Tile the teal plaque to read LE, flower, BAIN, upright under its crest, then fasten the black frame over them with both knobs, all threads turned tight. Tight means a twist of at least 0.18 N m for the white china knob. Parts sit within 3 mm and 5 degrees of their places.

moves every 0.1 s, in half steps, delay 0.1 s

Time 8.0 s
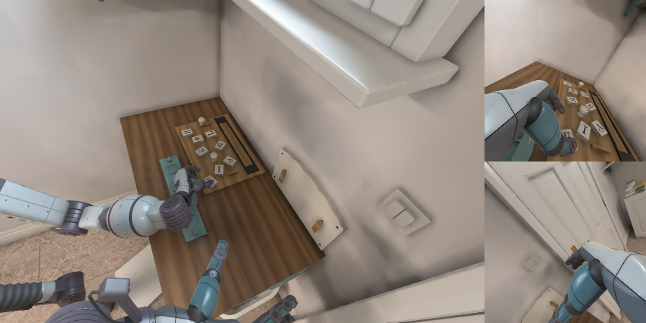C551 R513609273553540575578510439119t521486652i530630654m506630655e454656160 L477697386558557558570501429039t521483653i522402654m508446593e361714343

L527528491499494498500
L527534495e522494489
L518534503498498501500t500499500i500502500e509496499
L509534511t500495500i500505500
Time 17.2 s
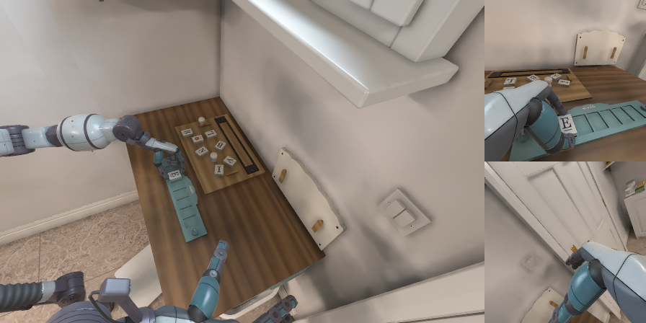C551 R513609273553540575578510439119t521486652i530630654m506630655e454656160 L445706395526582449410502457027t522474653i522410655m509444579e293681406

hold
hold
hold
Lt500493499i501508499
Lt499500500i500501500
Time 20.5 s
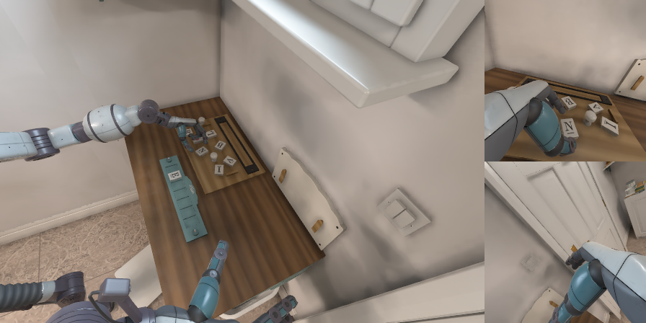C551 R513609273553540575578510439119t521486652i530630654m506630655e454656160 L466701433549571449429500430038t521482653i522402655m509446593e313686406

L508510498500502500500
L516522495t500499500i500502500
L518528491500502500500t500495500i500505500
L513526490t500492500i500508500
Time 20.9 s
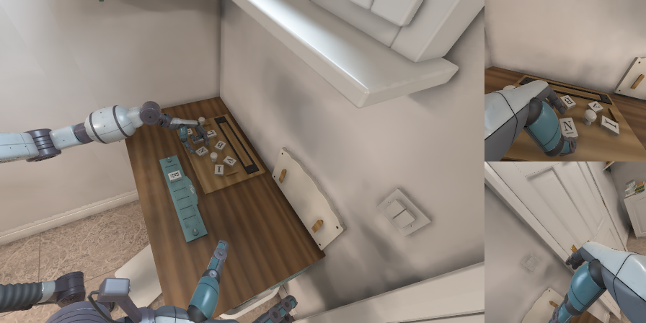C551 R513609273553540575578510439119t521486652i530630654m506630655e454656160 L468704432549571449428500431037t521481653i522403655m509446593e314686406

L506514494t500490500i501510500
Lt500499500i500502500
Lt501496499i501505499m500500497
Lt501491498i501510498m500501496
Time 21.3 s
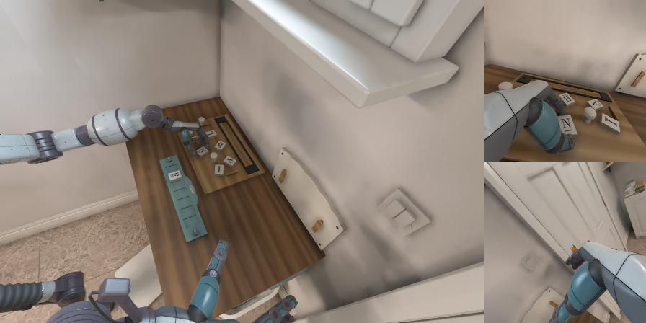C551 R513609273553540575578510439119t521486652i530630654m506630655e454656160 L470706431549571449428500431029t521476653i522408655m509446593e316688405

Lt501488498i502512498m500501496
Lt501486498i502514498m500500496
Lt500486498m500500496
Lm500500496
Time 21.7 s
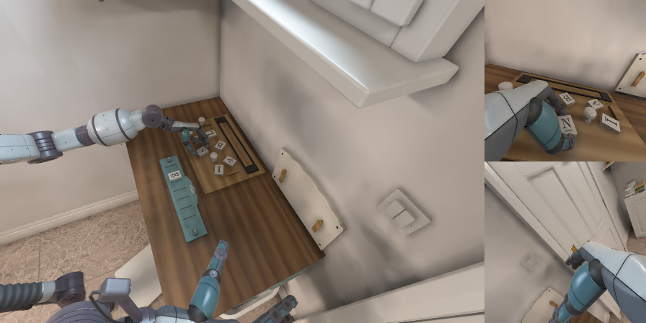C551 R513609273553540575578510439119t521486652i530630654m506630655e454656160 L470706431549571449428500431026t522475653i522410655m509446587e316688405

Lm500500496
L500486493
L501460478m500500496
L500444453502504499500
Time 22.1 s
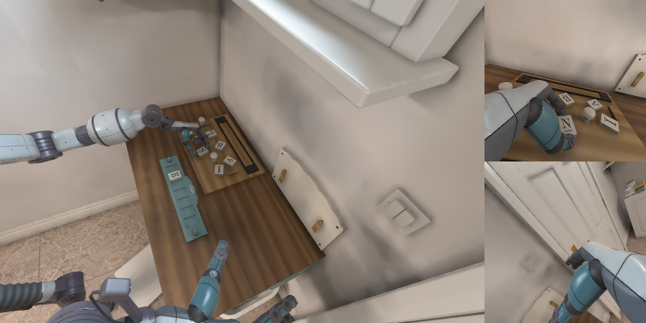C551 R513609273553540575578510439119t521486652i530630654m506630655e454656160 L470705430549571449428500431026t521475653i522410655m509446583e316687405

L500444423502508499500
L499462398500510500500t502486498m500498498
L502480387498512501500
L501498382498514501500
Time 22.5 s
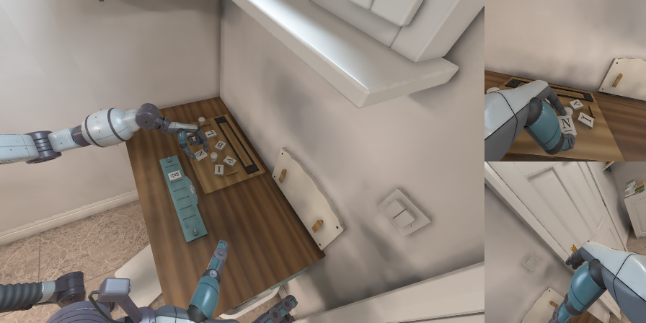C551 R513609273553540575578510439119t521486652i530630654m506630655e454656160 L469695414547571447425501434027t521475653i522410655m509445579e315688404

L501502382498514501500
L500502381500514500500
L500500381500516500500
L500500381497516499500
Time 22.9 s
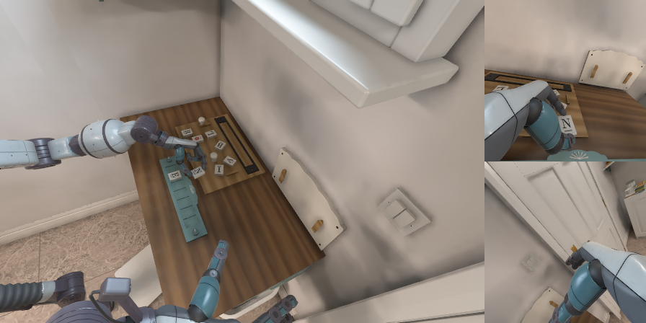C551 R513609273553540575578510439119t521486652i530630654m506630655e454656160 L470695390541571443419500442027t521475653i522410655m509444579e315692400

L500500383497514499500
L500502383498514501500
L500502383500514500500
L500508388500514500500
